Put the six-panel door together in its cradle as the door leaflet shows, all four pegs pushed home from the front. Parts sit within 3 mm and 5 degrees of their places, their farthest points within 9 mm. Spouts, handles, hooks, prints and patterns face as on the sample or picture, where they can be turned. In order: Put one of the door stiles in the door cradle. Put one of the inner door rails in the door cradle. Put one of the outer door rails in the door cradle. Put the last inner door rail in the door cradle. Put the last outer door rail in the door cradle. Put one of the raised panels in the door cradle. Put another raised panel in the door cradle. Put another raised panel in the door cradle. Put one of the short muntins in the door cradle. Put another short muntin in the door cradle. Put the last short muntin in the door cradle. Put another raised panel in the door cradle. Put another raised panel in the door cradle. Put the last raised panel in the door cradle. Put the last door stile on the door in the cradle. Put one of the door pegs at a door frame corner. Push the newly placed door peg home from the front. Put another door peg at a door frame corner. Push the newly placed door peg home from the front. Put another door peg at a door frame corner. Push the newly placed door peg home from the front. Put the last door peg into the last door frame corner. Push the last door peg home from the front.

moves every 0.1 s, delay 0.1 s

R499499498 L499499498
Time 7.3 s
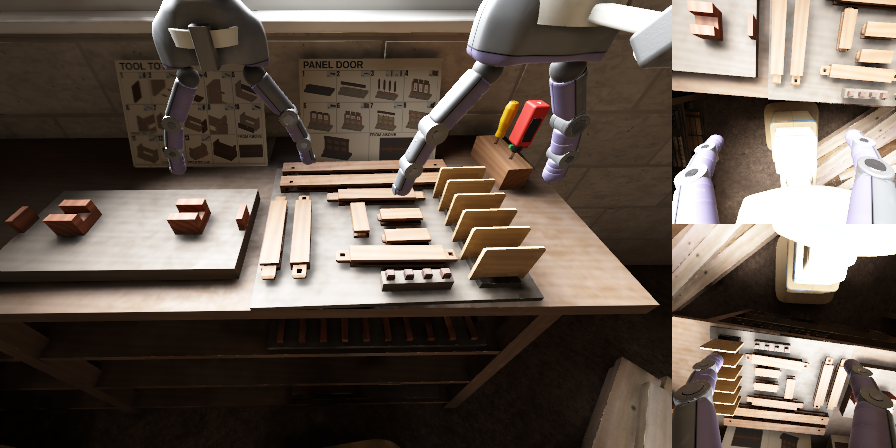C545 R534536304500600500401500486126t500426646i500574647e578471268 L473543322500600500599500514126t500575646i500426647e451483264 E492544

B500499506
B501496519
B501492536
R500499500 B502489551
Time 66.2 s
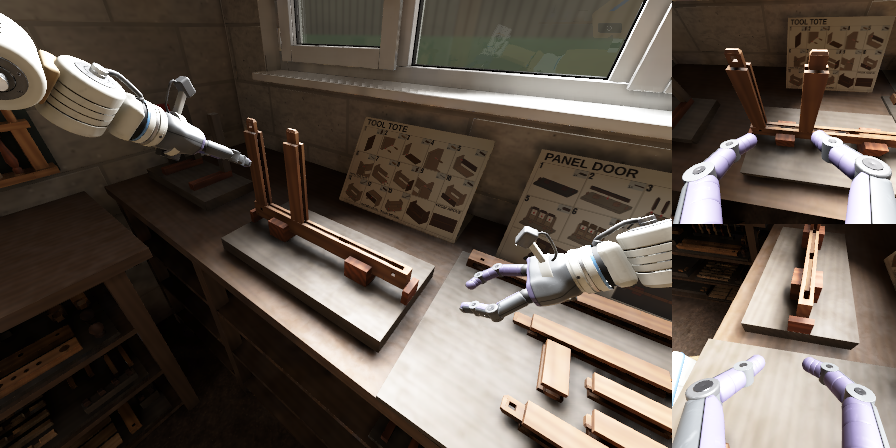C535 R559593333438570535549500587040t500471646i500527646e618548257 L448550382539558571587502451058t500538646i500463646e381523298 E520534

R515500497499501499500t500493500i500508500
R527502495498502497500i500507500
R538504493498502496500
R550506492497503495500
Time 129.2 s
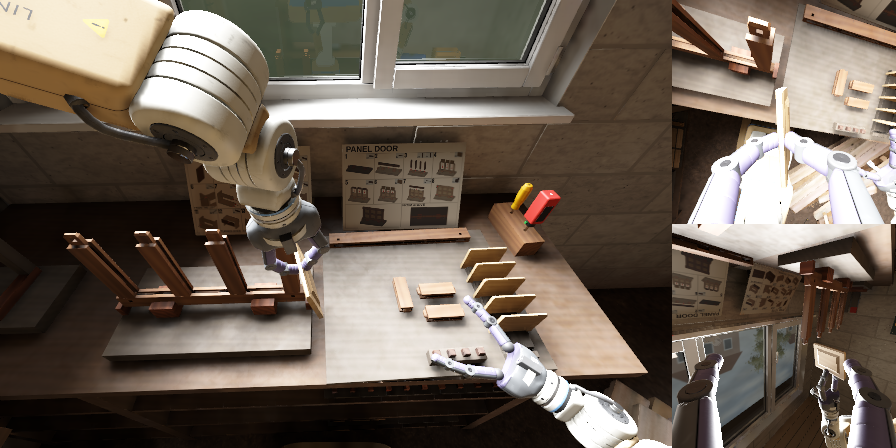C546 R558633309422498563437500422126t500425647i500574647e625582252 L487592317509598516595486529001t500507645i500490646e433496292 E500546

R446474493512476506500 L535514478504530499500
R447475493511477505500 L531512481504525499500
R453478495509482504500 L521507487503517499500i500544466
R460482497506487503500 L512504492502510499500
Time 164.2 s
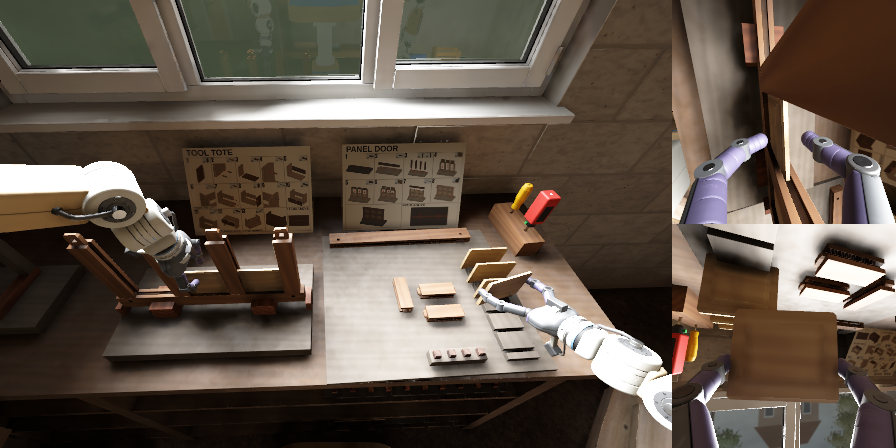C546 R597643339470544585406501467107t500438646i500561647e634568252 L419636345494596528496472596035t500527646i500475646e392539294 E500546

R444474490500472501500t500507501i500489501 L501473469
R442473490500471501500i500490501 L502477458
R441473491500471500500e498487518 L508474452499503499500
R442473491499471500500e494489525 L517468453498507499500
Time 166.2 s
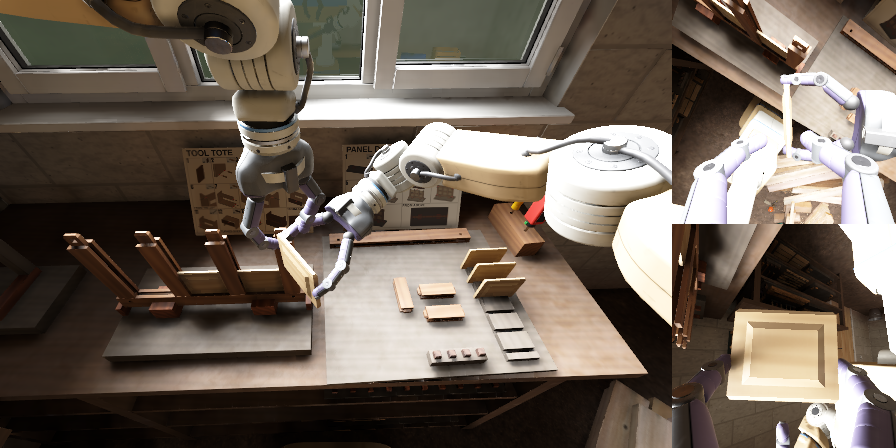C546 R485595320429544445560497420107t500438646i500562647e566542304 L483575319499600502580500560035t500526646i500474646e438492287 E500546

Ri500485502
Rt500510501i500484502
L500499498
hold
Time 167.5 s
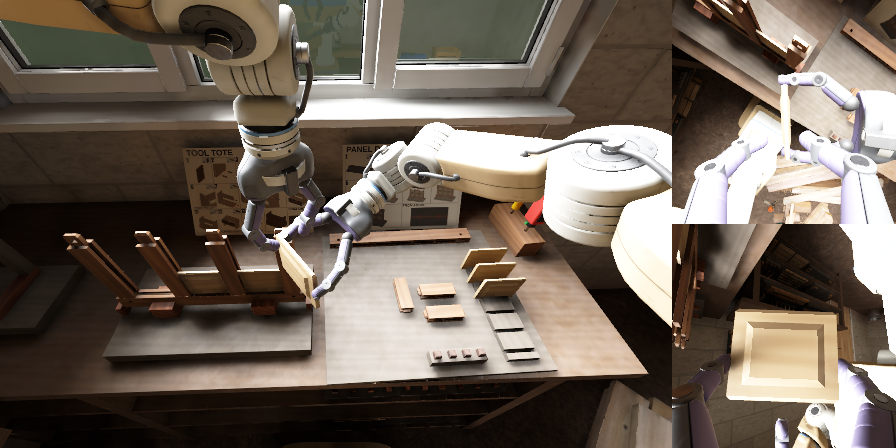C546 R485595320429544445560497420108t500437646i500562647e566542304 L483576319499600502580499560030t500523646i500476647e438493288 E500546

Ri500489502 L501522501t500494500i500506500
L501524500t500495500i500506500
Rt500508502i500487502 L500519499t500495500i500505500
Rt500510502i500485502 L499510498t500495500i500506500
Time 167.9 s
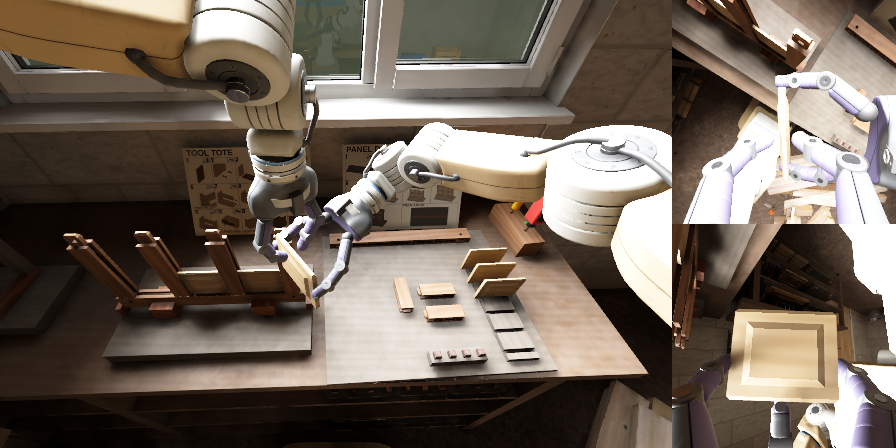C546 R485595320429544445560497420108t500438646i500562647e566542304 L484584320499600502580500560019t500517646i500481647e439497291 E500546

L500503498t500495500i500506500
Rt500511501i500484502 L500500498t500495500i500505500
Lt500495500i500506500
Lt500499500i500506500
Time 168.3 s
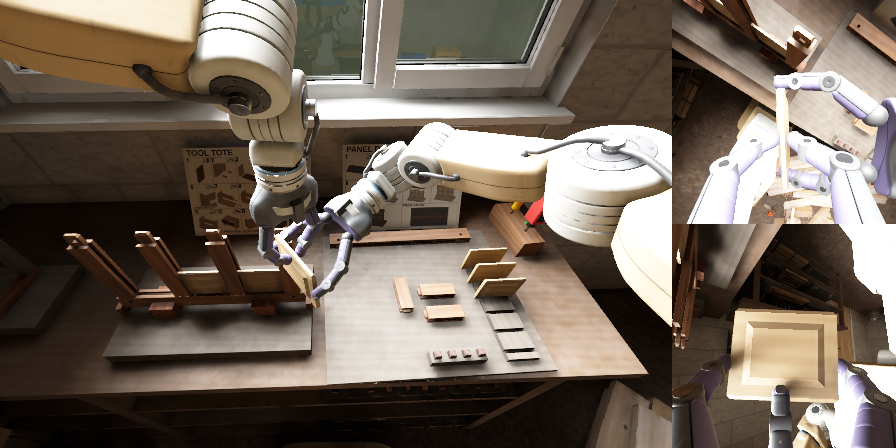C546 R485595320429544445560497420107t500438646i500562647e566542304 L484587320499600502580500560006t500510646i500488647e439499292 E500546

Lt500489495i500517492
Lt500478487i500532480
Rt500509501i500485502 Lt500468478i500543466
hold
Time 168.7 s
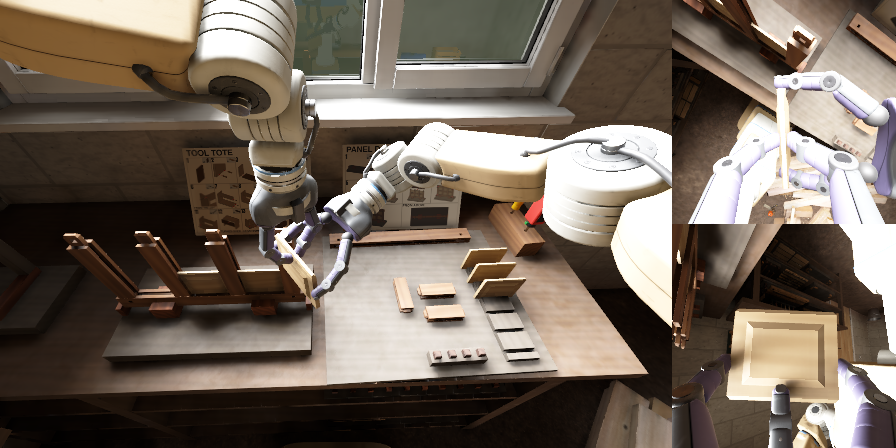C546 R485595320429544445560497420107t500438646i500562647e566542304 L484587320499600502580500560002t500509646i500491647e439499292 E500546

Ri500486502 Lt500469479i500543467
Ri500487502 Lt500469480
hold
Rt500508501
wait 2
L501497499
hold
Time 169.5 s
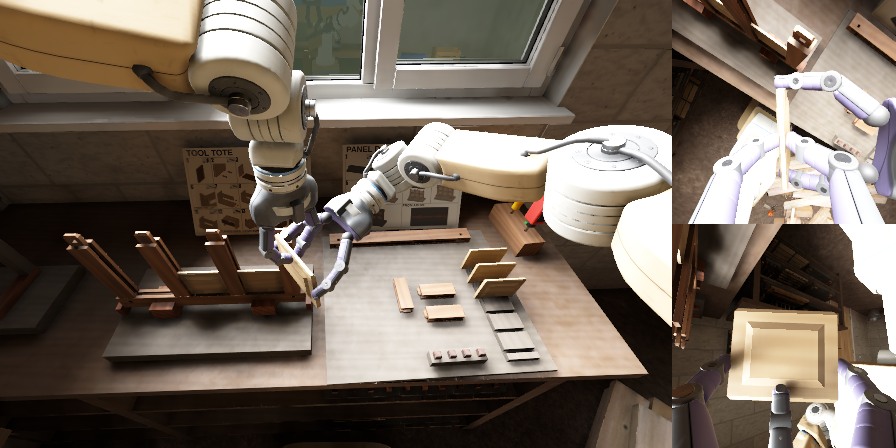C546 R485595320429544445560497420107t500438646i500562647e566542304 L484588320499600502580500560001t500508645i500491646e439499292 E500546

hold
Rt500509502i500485502
hold
hold
R500494498t500510501i500484502e497498500 L500494498e501500502
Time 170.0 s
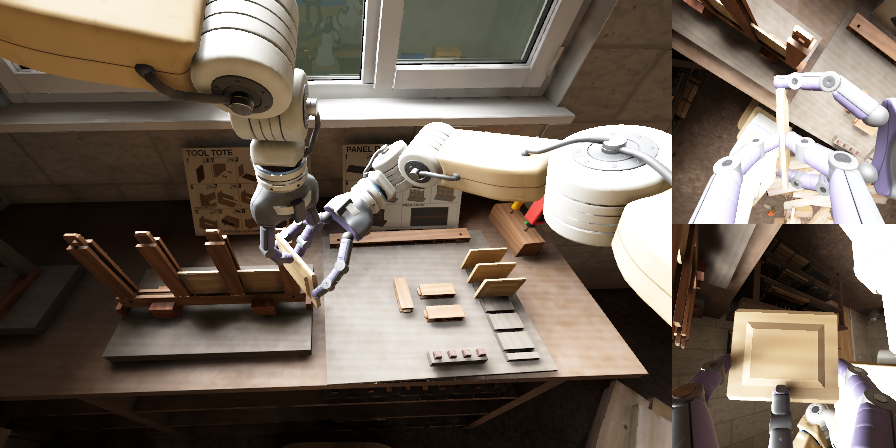C546 R485595320429544445560497420107t500438646i500562647e566542304 L484587320498600502580500560001t500508645i500490646e439499292 E500546

R500486498t500511501i500483502e497489500 L500485498e500496505
R500479497e497482500 L500478498e499491506
R500476497t500510501e498480500 L499476498e500488506
R500478497e497481500 L499476498e500489505
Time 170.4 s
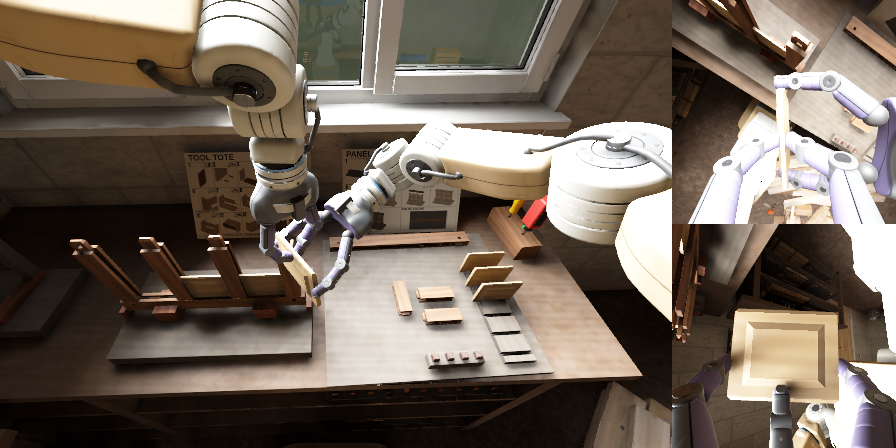C546 R485594320429544445560497420107t500438646i500562647e567543304 L484586320499600502580500560001t500508645i500490646e438502293 E500546

R500483498i500485502e495485499 L500481499e501492506
R500491498e495493499 L500490499e501499506
Rt500509501i500486502e496500500 Le501504504
hold
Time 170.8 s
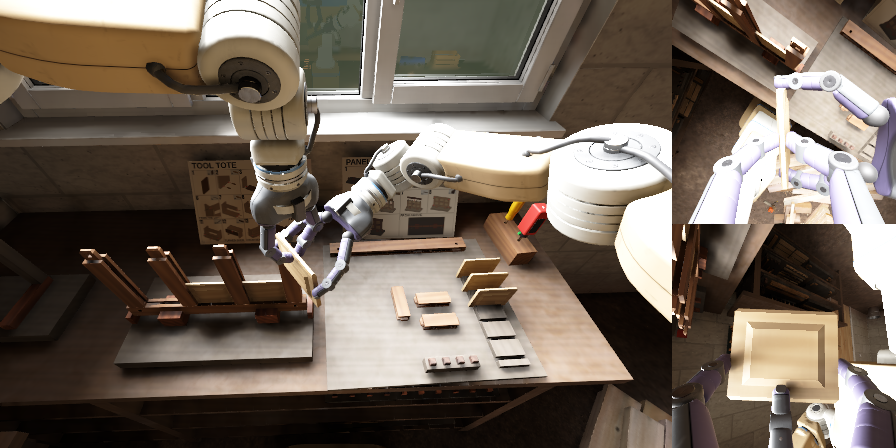C546 R485595320429544445560497420107t500438646i500562647e567542304 L484587320499600502580500560001t500508645i500491646e437505296 E500546

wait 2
R500499497t500507501i500488501
Rt500503501i500495501
Rt500499500i500501500
Rt500497500i500503500
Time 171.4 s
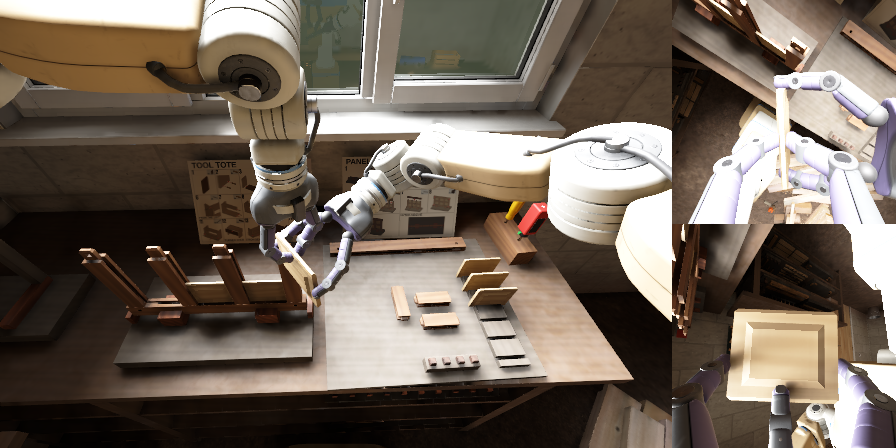C546 R485595320429544445560497420108t500438646i500562647e567542304 L484587320499600502580500560001t500508645i500491646e437506296 E500546

Rt500496500i500505500
Rt500490500i500510500
Rt500492500i500507500
Rt500496500
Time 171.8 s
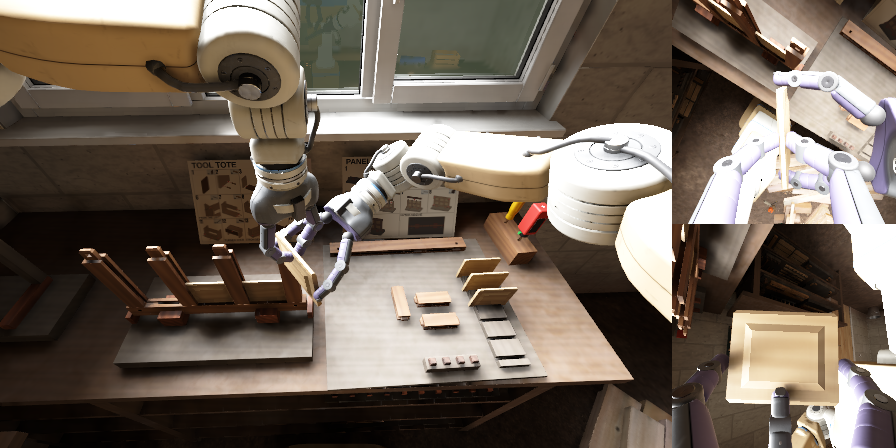C546 R485595320429544445560497420120t500431646i500568647e567542304 L484587320499600502580500560001t500508645i500491646e437506296 E500546

hold
hold
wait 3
R504496501
R509493505
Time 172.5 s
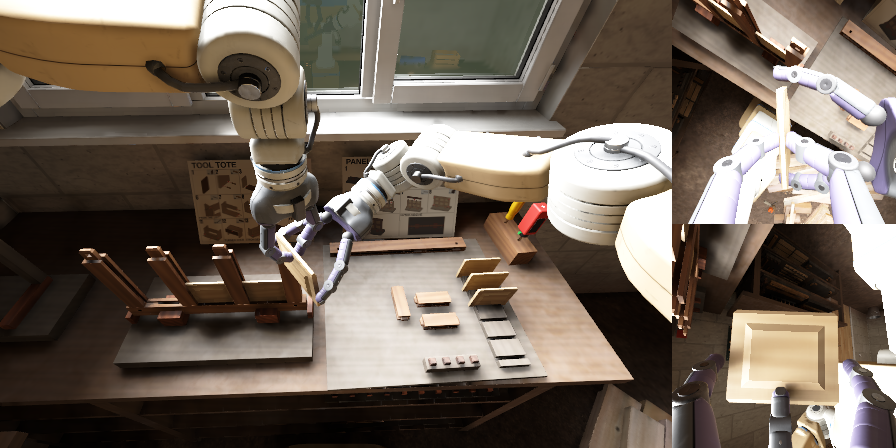C546 R485595320429544445560497420126t500427646i500572647e567542304 L484587320499600502580500560001t500508645i500491646e437506296 E500546

R518490510 Lt500470481i500543466
R527489515500502499500 L499498498
R531502513499509497500 L495498498500499500500e496498499
R534518508497518494500 L488499498500497499500e488494498
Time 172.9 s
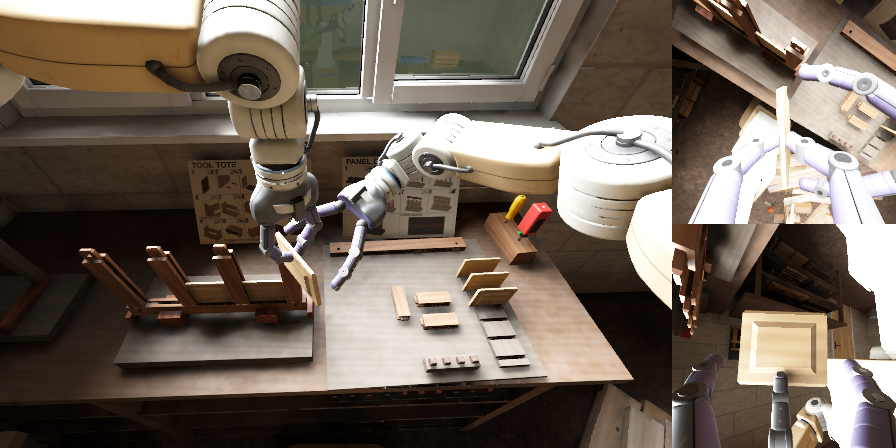C546 R493592325428544446559497419126t500427646i500572647e570540304 L484587320499600502580500560001t500508645i500491646e437506296 E500546

R538532504496525491500 L475500497501495498500e473490496
R542540503495529489500 L461500497501492497500e457492495
R543543503495531488500e554515480 L448500498501489496500e447499494
R542543504496531488500e546514478 L440500500501487497500e444503491
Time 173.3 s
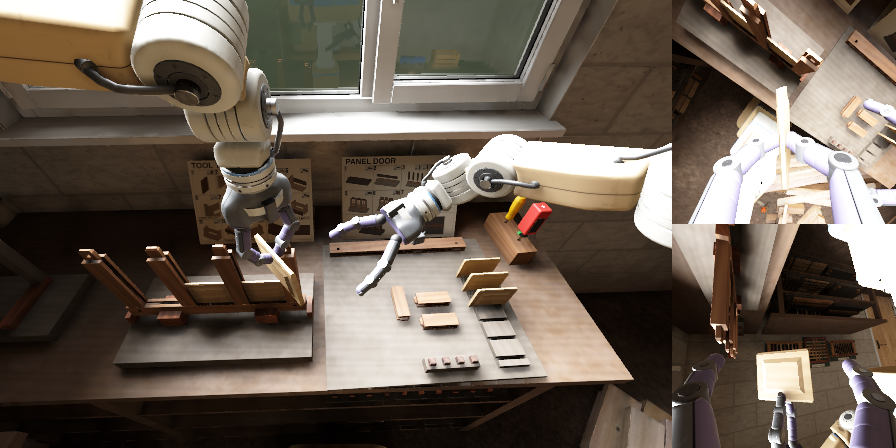C546 R508605329419551470526486405126t500427646i500572647e593544300 L473587320501600503575497566001t500508645i500491646e424502294 E500546

R542544504496532488500e539516477 L436498503500484499500e452498485
R542545505495532488500 L437496506499482501500e462495482
R543545505495532488500 L438495507498482502500e468499484
R542543505496532488500 L440495507499482503500e472503486
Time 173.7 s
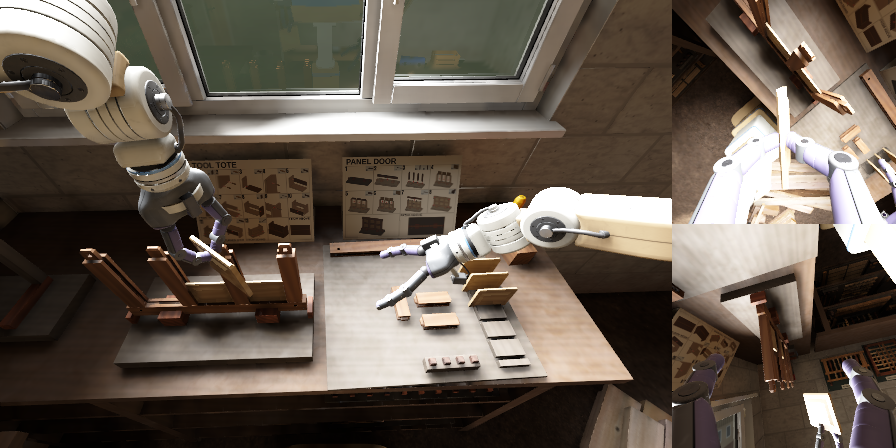C546 R528626333424565504476478405126t500427646i500572647e612550290 L447587322503600504557495582001t500508645i500491646e403502288 E500546

R542544506496532488500 L440496507499481503500e476504487
R541544506495532488500 L440496508499481503500e480504488
R541544506495532488500 L439495508499482503500e485502490
R542544506496532488500 L438495508499482503500e491498491
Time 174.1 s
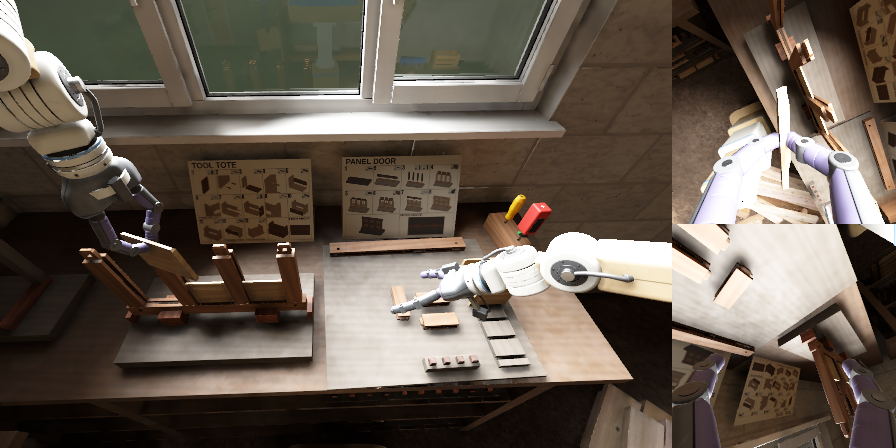C546 R547646337445578531432480430126t500427646i500572647e618558284 L421586326500600502532498595001t500508645i500491646e390503281 E500546

R541544507496532487500 L440494508499482503500e496498494
R541545507496532487500 L443494509499482503500e500501500
R535541507496528489500 L455497518500486503500
R529537505497523491500 L468499529500491502500
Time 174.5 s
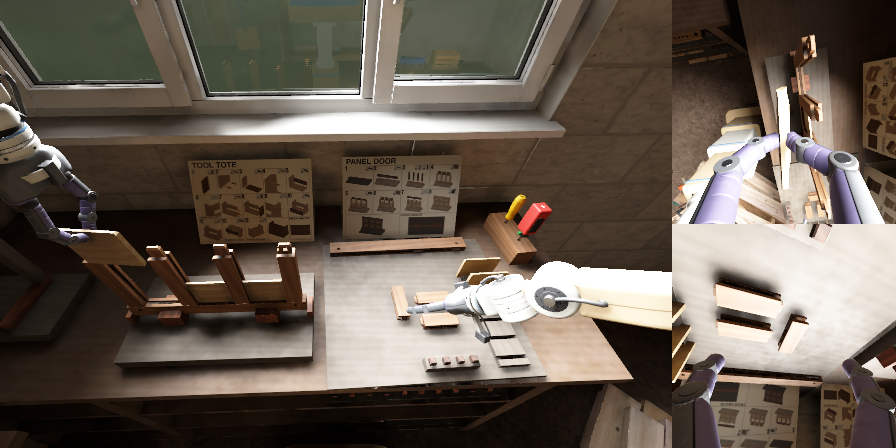C546 R566666340479587544405492471126t500427646i500572647e614567283 L394584330497600499505501600001t500508645i500491646e386503277 E500546

R518529503498514494500 L482502535500495502500
R507520501 L494505534
R501510500500501499500 L502508522
L503511509
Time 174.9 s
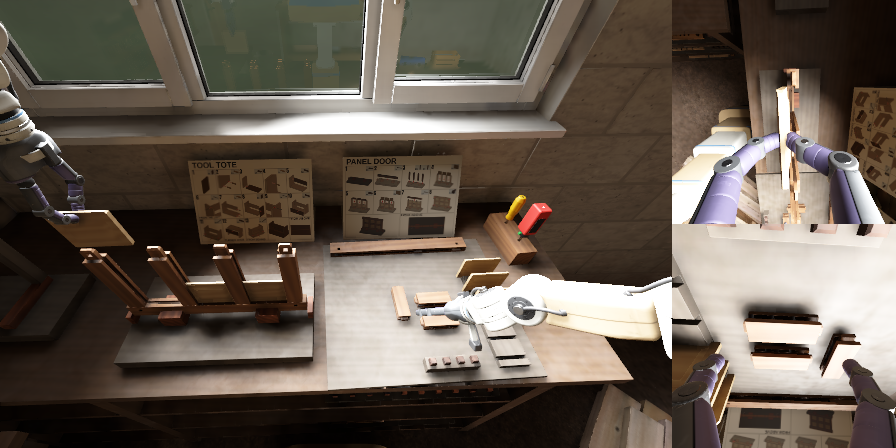C546 R575680342496590543400499493126t500427646i500572647e606575283 L384586343496600498496502600001t500508645i500491646e398509289 E500546

L502508500
hold
R500498499
hold
